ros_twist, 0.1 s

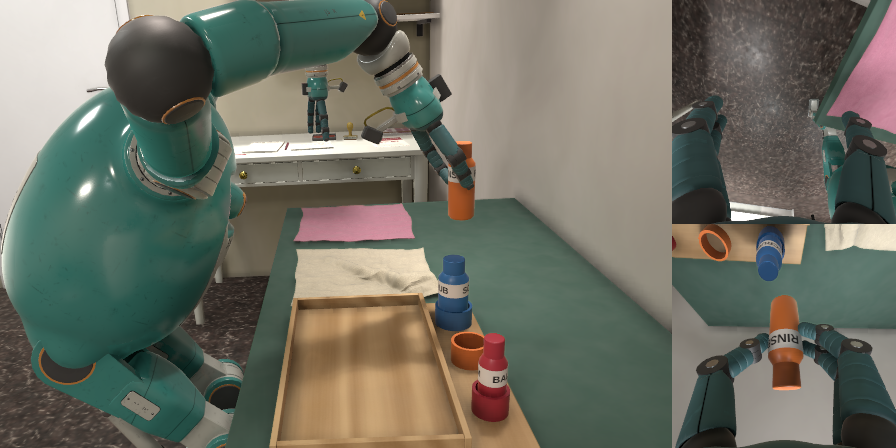R 456 -383 1010, 52 -7 -85, 13 99 -1, 29, tips 0 -23 145, 12 23 146, -12 23 146. L 428 421 957, 0 0 -100, 0 -100 0, 126, tips 0 75 145, 12 -74 147, -12 -74 147. Base. Camera 119 -1075 1196, 21 92 -32, 97 -24 -4

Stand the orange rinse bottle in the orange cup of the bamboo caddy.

right_twist: {linear: {x: -0.071, y: -0.214, z: -0.024}, angular: {x: -0.05, y: 0.05, z: -0.30}}
right_gripper: {position: 0.014}
right_thumb: {thumb_x: 0.000, thumb_y: 0.000, thumb_z: 0.000}
right_index: {index_x: 0.000, index_y: 0.000, index_z: 0.000}
right_middle: {middle_x: 0.000, middle_y: 0.000, middle_z: 0.000}
left_twist: {linear: {x: 0.000, y: 0.000, z: 0.000}, angular: {x: 0.00, y: 0.00, z: 0.00}}
left_gripper: {position: 0.126}
left_thumb: {thumb_x: 0.000, thumb_y: 0.000, thumb_z: 0.000}
left_index: {index_x: 0.000, index_y: 0.000, index_z: 0.000}
left_middle: {middle_x: 0.000, middle_y: 0.000, middle_z: 0.000}
cmd_vel: {linear: {x: 0.000, y: 0.000}, angular: {z: 0.00}}
